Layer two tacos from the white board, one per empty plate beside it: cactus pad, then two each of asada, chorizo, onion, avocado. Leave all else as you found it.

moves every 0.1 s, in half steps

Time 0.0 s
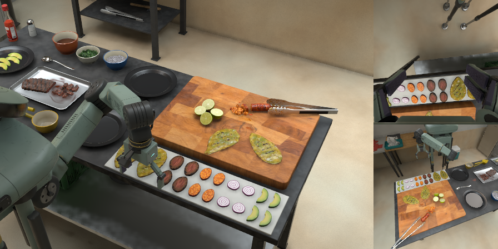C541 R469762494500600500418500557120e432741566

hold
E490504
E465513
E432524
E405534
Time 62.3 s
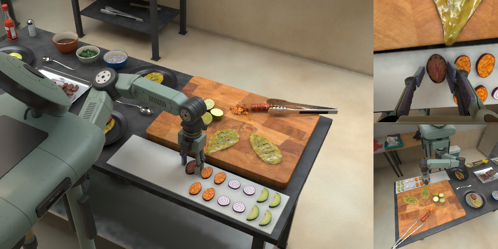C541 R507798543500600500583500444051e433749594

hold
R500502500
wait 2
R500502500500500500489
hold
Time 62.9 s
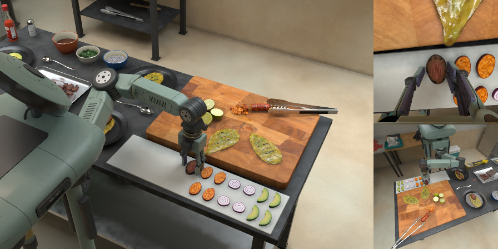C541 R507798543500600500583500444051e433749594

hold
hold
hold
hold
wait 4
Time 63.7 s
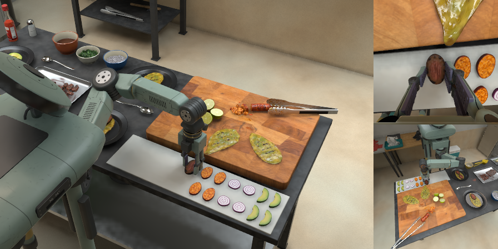C541 R507798543500600500583500444040e433749594

R500482500
R500460500
R499428507
R498410519500498500500
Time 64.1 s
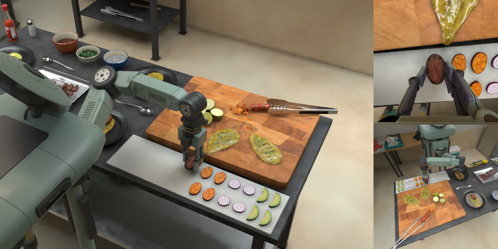C541 R507793543500600500583500444040e432745593

R493408543
R487422567500496500500
R482450591e461500510
R481472606502496501500e457514514
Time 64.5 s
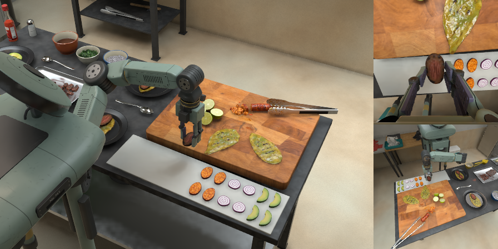C541 R505775554501600500584499446040e426741592

R480490613
R480498613502496501500
R478500612500496500500e452490502
R479502614500496500500e454486499
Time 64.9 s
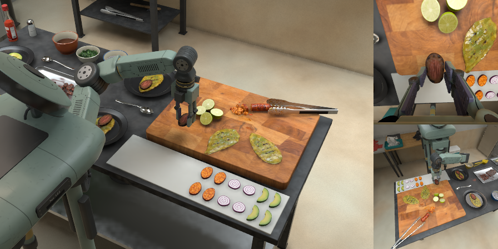C541 R501773577500600500585500448040e416743594

R478500612
R480502613503496500500
R480502610503496500500
R480500610
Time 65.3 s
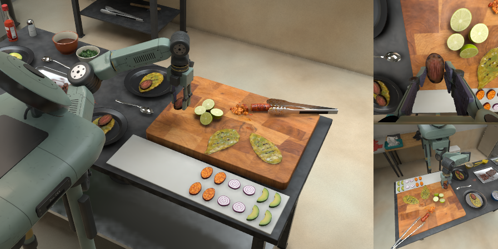C541 R496773604500600499587500450040e412743595

R480500610502498501500
R480502613502496501500
R480502613503496500500
R483504610503496500500
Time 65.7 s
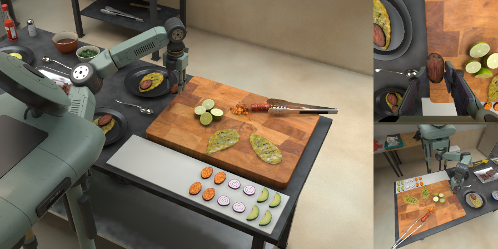C541 R491773627500600499588500452040e414744595

R481508611503496500500
R481512611
R484516605503498500500
R484516601503496500500
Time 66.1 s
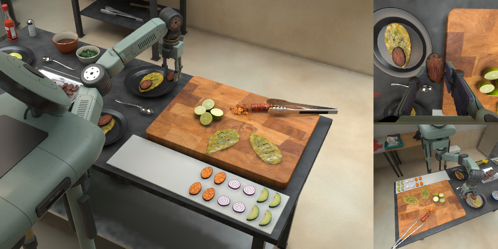C541 R487775650500600499589499454040e424746595

R487516585507498498500
R491514565514498496500
R495508540
R500502516507500498500
